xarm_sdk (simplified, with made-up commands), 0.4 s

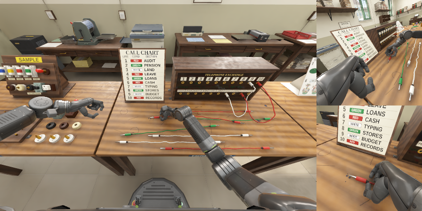R 532 -12 9, -4 51 -86, 100 7 0, 7, tips 18 31 107, 18 63 108, 6 43 74, -10 40 66, -22 39 59. L 450 321 154, 1 -52 -85, -77 54 -34, 7, tips 18 -31 106, 18 -63 108, 7 -44 74, -10 -40 66, -22 -39 60. Base. Head 0 46. Camera 83 3 610, 68 0 -73, 0 -100 0
right.set_servo_cartesian([531.6, -12.3, 8.9, 180.0, -30.5, 94.1])
right.set_gripper_position(63)
right.move_thumb(17.6, 31.1, 106.7)
right.move_index(17.7, 63.0, 108.1)
right.move_middle(6.5, 43.5, 74.2)
right.move_ring(-9.9, 40.0, 66.3)
right.move_little(-21.6, 39.0, 59.4)
left.set_servo_cartesian([449.9, 320.6, 154.1, -158.4, -23.4, -133.7])
left.set_gripper_position(62)
left.move_thumb(17.7, -31.3, 106.3)
left.move_index(17.9, -62.9, 107.7)
left.move_middle(6.5, -43.7, 74.4)
left.move_ring(-10.0, -40.0, 66.1)
left.move_little(-21.5, -38.8, 59.9)
base.move(0.0, 0.0, 0.0)
head.move(0.1, 45.8)

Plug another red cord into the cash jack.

right.set_servo_cartesian([531.8, -11.0, -6.4, 179.9, -30.5, 94.0])
right.set_gripper_position(67)
right.move_thumb(17.6, 31.0, 106.7)
right.move_index(17.7, 63.2, 108.4)
right.move_middle(6.4, 44.0, 74.1)
right.move_ring(-10.0, 40.1, 65.7)
right.move_little(-21.4, 39.0, 59.5)
left.set_servo_cartesian([449.2, 320.0, 154.6, -158.4, -23.3, -133.7])
left.set_gripper_position(64)
left.move_thumb(17.8, -30.7, 106.5)
left.move_index(17.9, -62.7, 107.7)
left.move_middle(5.8, -44.0, 74.8)
left.move_ring(-10.1, -40.2, 65.5)
left.move_little(-21.4, -38.8, 59.8)
base.move(0.0, -0.1, 0.0)
